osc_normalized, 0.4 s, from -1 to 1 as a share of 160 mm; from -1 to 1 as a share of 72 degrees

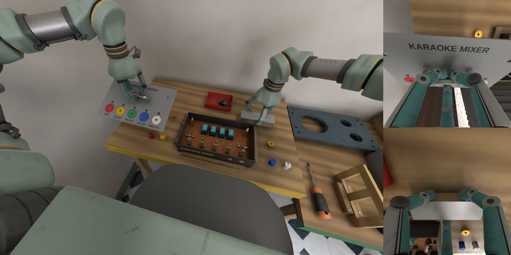R 585 -155 35, 0 0 -100, -49 -87 0, 57, tips 0 -35 146, 30 17 146, -36 20 146. L 441 325 160, 0 0 -100, 50 -87 0, 0, tips 0 7 146, 5 -2 146, -6 -3 145. Base. Camera 100 21 494, 59 16 -79, 25 -97 0

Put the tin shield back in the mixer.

[-0.087, 0.127, 0.398, 0.000, 0.000, 0.000, 0.40, 0.000, 0.000, 0.000, 0.000, 0.000, 0.000, 0.000, 0.000, 0.000, 0.000, 0.000, 0.000, 0.000, 0.000, 0.000, 0.85, 0.000, 0.000, 0.000, 0.000, 0.000, 0.000, 0.000, 0.000, 0.000, 0.000, 0.000, 0.000]
